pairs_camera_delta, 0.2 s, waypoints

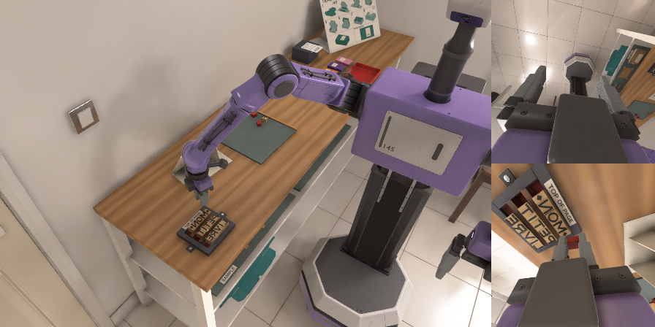R -149 119 1224, 0 70 71, -59 -57 57, 22. L 380 202 595, 0 71 71, -82 -40 40, 94. Base. Camera 1033, 0 -71 -71

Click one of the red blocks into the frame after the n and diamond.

R: position x=-33 y=+53 z=-46 rotation rx=-0.2 ry=-9.4 rz=-8.7 grip=-6 | L: position x=+0 y=+0 z=+0 | base forward=+0 left=+0 turn_left=+0.0
